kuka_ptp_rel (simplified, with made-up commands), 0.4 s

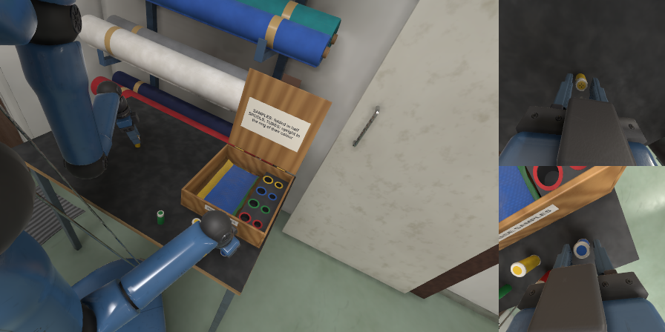R joints -23 -7 111 2 -82 -5, 436 -56 48, 33 18 -93, 47 -88 0, 42. L joints 79 -7 112 18 -102 -77, 206 515 48, 31 -1 -95, -3 -100 0, 35. Torso joints 715. Base. Camera 217 -378 753, 41 62 -67, 91 -35 22

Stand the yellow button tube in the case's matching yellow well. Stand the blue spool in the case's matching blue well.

R: PTP_REL {A1 -0.18, A2 -0.09, A3 -0.04, A4 -0.17, A5 0.22, A6 0.15}
R: GRIP(34.4)
L: PTP_REL {A1 -0.06, A2 0.02, A3 0.11, A4 -0.02, A5 -0.11, A6 0.10}
L: GRIP(27.2)
